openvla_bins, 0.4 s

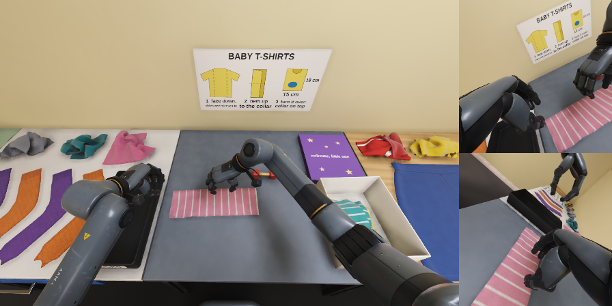R -25 134 728, -1 66 75, -100 0 -2, 45, tips 17 16 123, 26 78 125, 6 77 125, -15 78 121. L -227 103 623, 26 50 83, 0 86 -52, 24, tips 17 -27 123, 25 -67 125, 6 -67 124, -14 -67 121. Base. Head 0 49. Camera 748, 0 -66 -75

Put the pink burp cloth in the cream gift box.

125 131 131 128 128 128 126 128 128 128 128 129 128 128 130 128 128 129 128 128 128 128 128 128 128 63 128 128 128 128 128 128 128 128 128 128 128 128 128 128 128 128 128
